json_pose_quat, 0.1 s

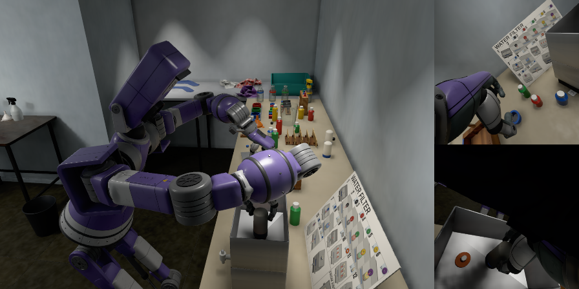R 496 -129 252, 0 0 -100, -90 44 0, 42, tips 15 18 124, 24 74 125, 6 75 125, -10 40 66. L 496 201 234, 0 1 -100, -99 17 0, 23, tips 17 -20 106, 17 -73 108, 6 -44 74, -10 -40 66. Base. Camera 507 -847 818, -16 89 -43, 99 16 -4
{"right": {"position": [0.496, -0.129, 0.252], "rotation": [0.000, 0.531, -0.847, 0.001], "gripper": 0.042, "thumb": [0.015, 0.018, 0.124], "index": [0.024, 0.074, 0.125], "middle": [0.006, 0.075, 0.125], "ring": [-0.010, 0.040, 0.066]}, "left": {"position": [0.496, 0.201, 0.234], "rotation": [0.001, -0.644, 0.765, 0.003], "gripper": 0.023, "thumb": [0.017, -0.020, 0.106], "index": [0.017, -0.073, 0.108], "middle": [0.006, -0.044, 0.074], "ring": [-0.010, -0.040, 0.066]}, "base": [0.000, 0.000, 0.000]}

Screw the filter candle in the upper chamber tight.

{"right": {"position": [0.495, -0.129, 0.253], "rotation": [0.001, 0.495, -0.869, 0.001], "gripper": 0.035, "thumb": [0.015, 0.023, 0.124], "index": [0.023, 0.073, 0.125], "middle": [0.006, 0.072, 0.125]}, "left": {"gripper": 0.024, "index": [0.017, -0.074, 0.108], "middle": [0.006, -0.044, 0.073]}}
